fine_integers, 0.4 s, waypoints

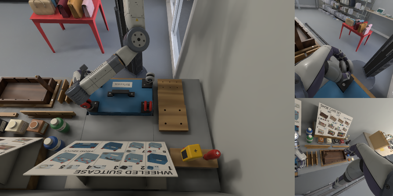R 446 68 466, 0 0 -100, 100 0 0, 96, tips 15 -12 123, 21 106 124, 4 106 125, -13 107 122, -28 104 102. L 419 227 85, -73 -14 -67, -18 98 0, 33, tips 15 -22 124, 24 -70 125, 6 -71 125, -10 -43 56, -22 -42 51. Base. Camera 618 762 723, -38 -30 -87, -63 78 1
44612,6781,46554,22213,22215,-1,9600,1493,-1202,12307,2112,10563,12425,394,10632,12533,-1255,10667,12163,-2815,10435,10223,41856,22717,8541,2138,-22983,966,3340,1485,-2199,12404,2403,-6952,12501,606,-7126,12504,-1003,-4267,5571,-2178,-4157,5062,0,0,0

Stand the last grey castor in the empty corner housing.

44606,6772,46556,22214,22215,0,9600,1492,-1200,12307,2112,10562,12425,393,10631,12533,-1256,10666,12164,-2816,10434,10224,41872,22723,8582,2141,-22994,966,3482,1485,-1985,12403,2394,-7163,12502,612,-7347,12507,-1014,-4289,5536,-2113,-4082,5132,7,-18,2
